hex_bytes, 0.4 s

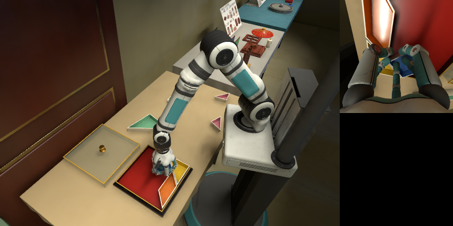R -2 953 599, 6 100 -8, -26 9 96, 28, tips 0 -22 146, 21 -7 147, 13 18 147, -13 18 147, -22 -7 146. Base. Camera 1805, 2 69 73, 100 -2 0

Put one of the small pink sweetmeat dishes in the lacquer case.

52BC8D7B680A869B15D27800800800800800800800800800800800800800800800800800800
